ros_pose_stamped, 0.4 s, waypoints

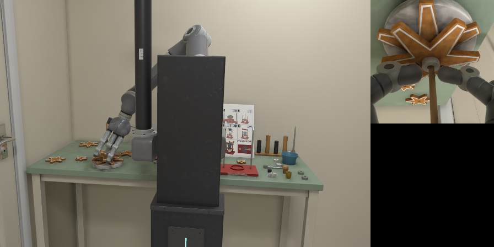R 348 424 66, -9 40 -91, -100 -5 7, 17, tips 0 -24 158, 30 94 177, 0 16 160, -30 94 176. Base. Camera -1032 -82 491, 98 10 -19, 11 -99 2
pose: {position: {x: 0.3475, y: 0.4240, z: 0.0657}, orientation: {x: -0.703, y: 0.680, z: 0.174, w: 0.117}}
gripper: {position: 0.0171}
thumb: {thumb_x: 0.0000, thumb_y: -0.0240, thumb_z: 0.1578}
index: {index_x: 0.0303, index_y: 0.0943, index_z: 0.1766}
middle: {middle_x: 0.0000, middle_y: 0.0164, middle_z: 0.1604}
ring: {ring_x: -0.0303, ring_y: 0.0942, ring_z: 0.1759}
base: {forward: 0.0000, left: 0.0000, turn_left: 0.000}

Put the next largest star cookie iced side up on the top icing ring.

pose: {position: {x: 0.3714, y: 0.3733, z: 0.0939}, orientation: {x: -0.617, y: 0.762, z: 0.153, w: 0.122}}
gripper: {position: 0.0318}
thumb: {thumb_x: 0.0000, thumb_y: -0.0283, thumb_z: 0.1579}
index: {index_x: 0.0303, index_y: 0.1185, index_z: 0.1620}
middle: {middle_x: 0.0000, middle_y: 0.0264, middle_z: 0.1604}
ring: {ring_x: -0.0303, ring_y: 0.1192, ring_z: 0.1616}
